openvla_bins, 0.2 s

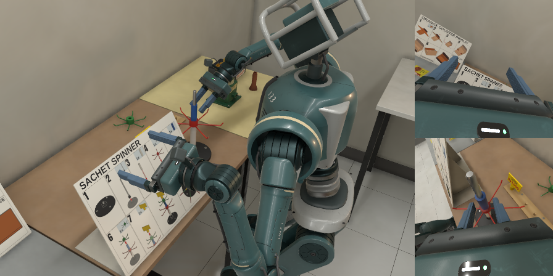R -33 -111 1520, -64 77 -5, -64 -49 60, 40. L -150 37 962, -87 -26 41, 46 -71 53, 110. Base. Camera 1004, 5 -81 -58

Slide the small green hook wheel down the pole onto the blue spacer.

123 108 139 128 133 131 127 128 128 128 128 128 128 255 128 128 128
